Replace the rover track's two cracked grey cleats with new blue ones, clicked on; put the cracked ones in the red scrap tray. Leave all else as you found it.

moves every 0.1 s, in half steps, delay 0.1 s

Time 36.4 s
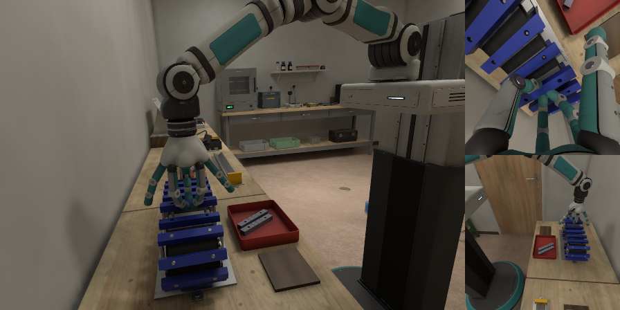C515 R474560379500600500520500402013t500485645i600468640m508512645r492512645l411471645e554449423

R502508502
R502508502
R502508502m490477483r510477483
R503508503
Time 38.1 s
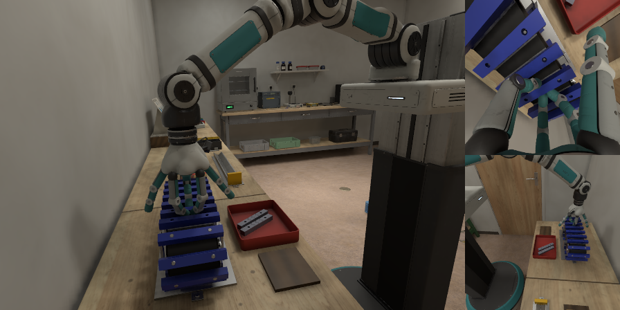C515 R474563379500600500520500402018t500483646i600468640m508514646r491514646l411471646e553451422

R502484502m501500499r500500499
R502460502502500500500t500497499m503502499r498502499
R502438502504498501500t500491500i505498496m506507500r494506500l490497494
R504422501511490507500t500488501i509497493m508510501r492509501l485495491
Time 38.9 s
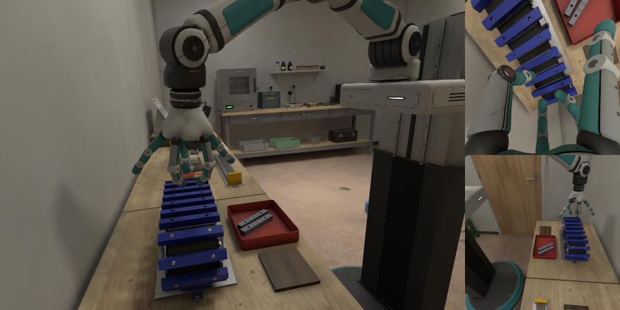C515 R477541381490598516534519408055t500463646i607465634m521529646r479529646l391464632e561436420

R548458525524478512500t500491500m506508500r494508500l497499497
R555468529524478513500i504498497
R561474530526478514500i503498496l496499496
R565476531526478512500l496499496
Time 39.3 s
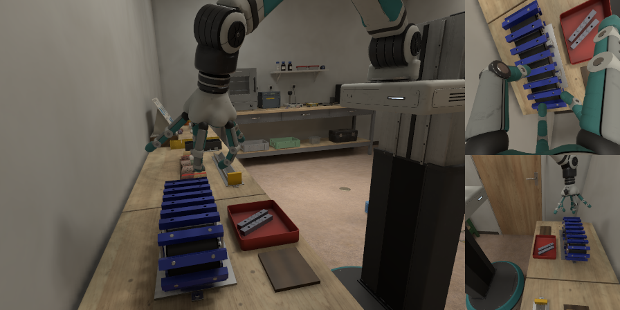C515 R487534386476592531546539420074t500455646i611464631m526536647r474536646l390464632e572422420

R566478533526478512500i502499498
R564478535524480512500i502500498
R561480532522480511500
R550484525519484508500i503499497
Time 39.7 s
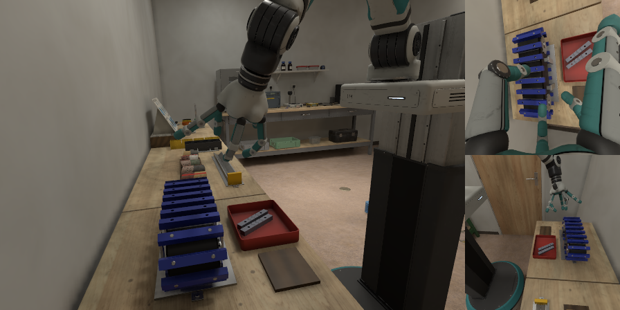C515 R500529393462583541553556436074t500455646i609464632m526537647r473536646l390464631e582412421

R536488520515490507500i502499498
R520494513509494504500
Ri504499496
R502498502
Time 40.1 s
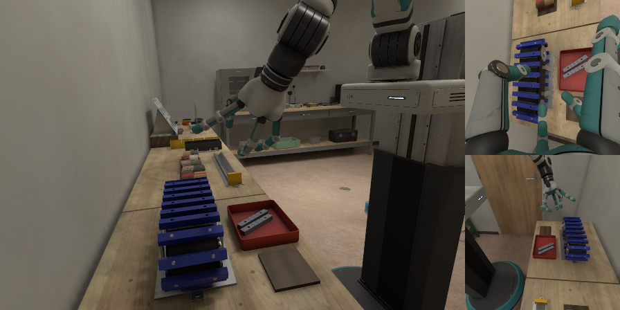C515 R505528396457579545554562443074t500455646i610464632m526537647r473536646l390464631e585410421

hold
hold
hold
hold
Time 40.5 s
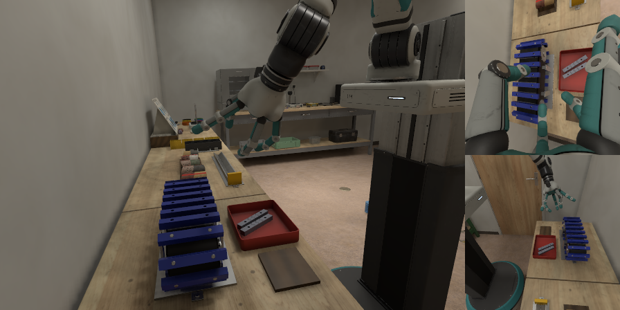C515 R505528396457579545554562443074t500455646i610464632m526537647r473536646l390464631e585410421

hold
hold
hold
hold
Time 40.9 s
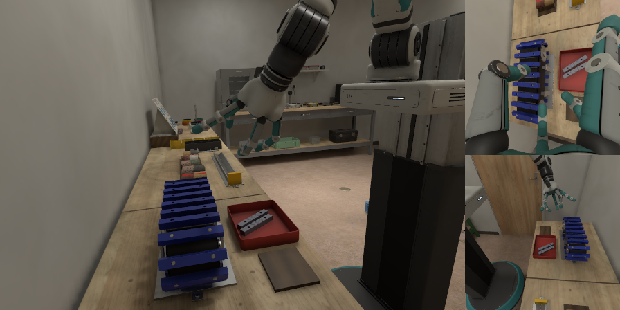C515 R505528396457579545554562443074t500455646i610464632m526537647r473536646l390464631e585410421

hold
hold
hold
hold
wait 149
done
